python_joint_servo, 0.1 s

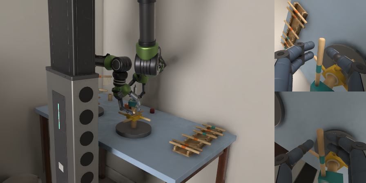R joints -36 9 79 55 -94 85, 343 131 168, -18 19 -96, 66 -70 -27, 24, tips 0 -21 145, 12 20 147, -12 20 147. L joints -79 -21 113 2 -97 32, 178 -66 167, 40 -41 -82, -56 60 -57, 23, tips 0 21 146, 12 -19 146, -12 -20 147. Torso joints 817. Base. Camera -593 -967 582, 63 73 -26, 76 -65 4
right.servo_j([-0.636, 0.152, 1.386, 0.962, -1.648, 1.479])
right.gripper.move(0.024)
right.move_thumb(0.000, -0.021, 0.145)
right.move_index(0.012, 0.020, 0.147)
right.move_middle(-0.012, 0.020, 0.147)
left.servo_j([-1.371, -0.371, 1.978, 0.038, -1.688, 0.556])
left.gripper.move(0.023)
left.move_thumb(0.000, 0.021, 0.146)
left.move_index(0.012, -0.019, 0.146)
left.move_middle(-0.012, -0.020, 0.147)
torso.move(0.817)
base.move(0.000, 0.000, 0.000)

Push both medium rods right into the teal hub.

right.servo_j([-0.595, 0.267, 1.189, 1.028, -1.646, 1.391])
right.move_middle(-0.012, 0.021, 0.147)
left.servo_j([-1.505, -0.346, 1.951, 0.007, -1.612, 0.687])
